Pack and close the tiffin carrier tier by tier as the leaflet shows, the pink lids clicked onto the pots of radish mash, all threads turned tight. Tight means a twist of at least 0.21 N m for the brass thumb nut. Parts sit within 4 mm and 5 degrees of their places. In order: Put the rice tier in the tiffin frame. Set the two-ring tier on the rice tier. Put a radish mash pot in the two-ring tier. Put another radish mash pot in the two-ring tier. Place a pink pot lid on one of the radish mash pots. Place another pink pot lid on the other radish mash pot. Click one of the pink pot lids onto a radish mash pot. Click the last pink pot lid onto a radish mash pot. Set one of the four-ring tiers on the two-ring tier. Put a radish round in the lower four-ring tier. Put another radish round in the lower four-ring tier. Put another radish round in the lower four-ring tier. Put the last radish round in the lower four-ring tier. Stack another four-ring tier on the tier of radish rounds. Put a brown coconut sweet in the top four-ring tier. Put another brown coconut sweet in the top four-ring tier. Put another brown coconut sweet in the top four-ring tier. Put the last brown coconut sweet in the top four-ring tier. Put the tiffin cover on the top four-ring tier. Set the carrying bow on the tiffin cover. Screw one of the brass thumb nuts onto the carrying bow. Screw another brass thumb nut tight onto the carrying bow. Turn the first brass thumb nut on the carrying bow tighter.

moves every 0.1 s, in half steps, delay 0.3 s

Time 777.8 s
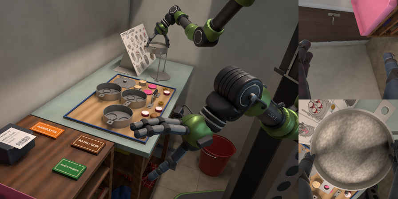C529 R524613633488597521592502540126t500429646i512581643m488581643e580570549 L508585342413534464531594513126t500575645i512426647m488426647e623588390

Rt500542505i500469509m500472508
hold
R502492496
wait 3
R516494493502502500500
R531494488
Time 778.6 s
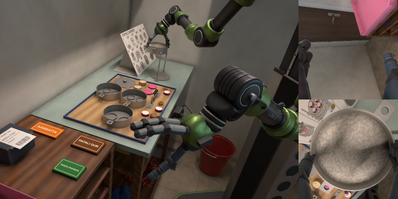C529 R524613633488597521592502539126t500429646i512581643m488581642e580570549 L508585342413534464531594513126t500575645i512426647m488426647e623588390

R549494483504504500500
R559494480504504502500
R557498481504504502500
R547498483
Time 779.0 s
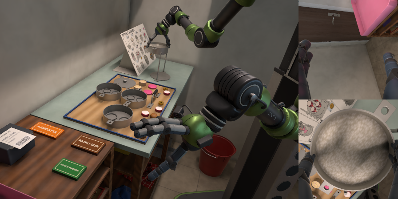C529 R526613632489597522592502539126t500429646i512581643m488581642e581571547 L508585342413534464531594513126t500575645i512426647m488426647e623588390

R529498488
hold
hold
hold
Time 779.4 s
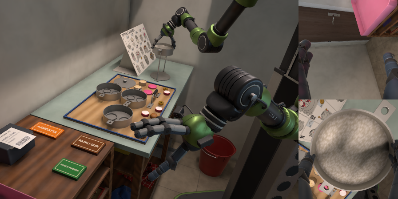C529 R534613629488596524593502537126t500429646i512581643m488581642e585575542 L508585342413534464531594513126t500575645i512426647m488426647e623588390

hold
hold
R504496498
R502500498
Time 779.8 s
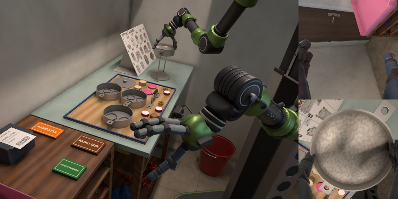C529 R536613629489596524593502537126t500429646i512581643m488581642e586576541 L508585342413534464531594513126t500575645i512426647m488426647e623588390

R502504498
R502506498
R502508498
R504508498
R504506498
R504506498
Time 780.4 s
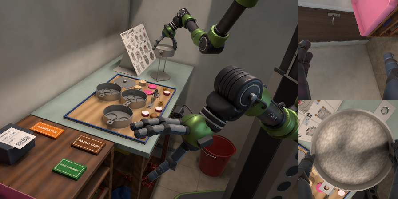C529 R536615629489596524593502537126t500429646i512581643m488581642e586576541 L508585342413534464531594513126t500575645i512426647m488426647e623588390

R502506498
R502508498
R502504498
hold
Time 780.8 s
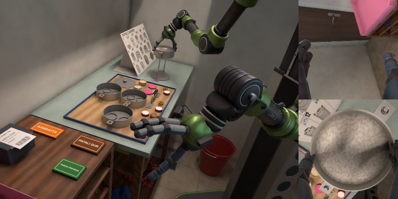C529 R536617629489596524593502537126t500429646i512581643m488581642e586576541 L508585342413534464531594513126t500575645i512426647m488426647e623588390

R504496498
hold
Rt500543505i500470509m500473509
hold
